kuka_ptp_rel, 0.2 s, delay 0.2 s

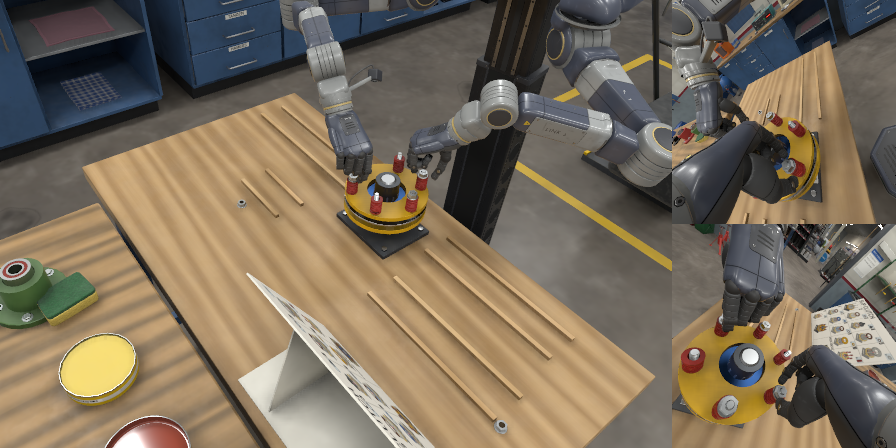R joints 26 85 -87 79 98 -57 -23, 532 2 158, 0 0 -100, 32 95 0, 9, tips 9 30 123, 18 63 124, 7 46 63, -10 43 56, -22 42 51. L joints 55 75 -83 110 90 -67 -20, 416 100 158, -1 0 -100, -32 95 0, 17, tips 15 -24 125, 15 -70 125, 6 -43 74, -10 -41 66, -22 -39 59. Torso joints 620. Base. Camera 1246 577 896, -54 -47 -70, -68 73 4

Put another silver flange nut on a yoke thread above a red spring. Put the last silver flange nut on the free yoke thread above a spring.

R: PTP_REL {A1 0.04, A2 0.05, A3 -0.01, A4 -0.06, A5 -0.11, A6 0.04, A7 0.42}
R: GRIP(17.7)
R: SET_thumb({thumb_x -0.5, thumb_y 2.5, thumb_z 0.0})
R: SET_middle({middle_x -1.0, middle_y -0.1, middle_z 3.2})
R: SET_ring({ring_x 0.1, ring_y -0.7, ring_z 3.9})
R: SET_little({little_x 0.1, little_y -1.3, little_z 2.9})
L: GRIP(16.8)
